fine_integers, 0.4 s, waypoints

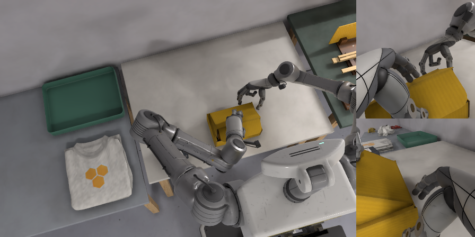R 540 -105 59, -50 40 -77, 60 80 3, 70, tips 12 8 134, 26 94 136, 7 94 136, -11 43 71. L 421 -15 153, 18 -35 -92, -97 7 -21, 63, tips 12 -11 134, 26 -90 135, 7 -90 135, -11 -44 72. Base. Camera -37 299 1561, 37 -4 -93, -26 -96 -6
54012,-10450,5871,-7747,-23434,-3170,6968,1155,782,13425,2573,9359,13552,681,9381,13569,-1073,4344,7100,42095,-1474,15290,19911,-22154,5902,6265,1210,-1095,13385,2567,-8991,13506,667,-8969,13510,-1076,-4372,7150,0,0,0

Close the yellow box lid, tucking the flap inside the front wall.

53284,-10394,5690,-7647,-23389,-2763,6918,1209,833,13341,2516,9288,13546,678,9396,13572,-1075,4344,7013,44230,-1513,13894,19933,-22234,6047,5034,1215,-1334,13392,2531,-8919,13554,665,-8911,13515,-1074,-4370,7083,-16,-3,2
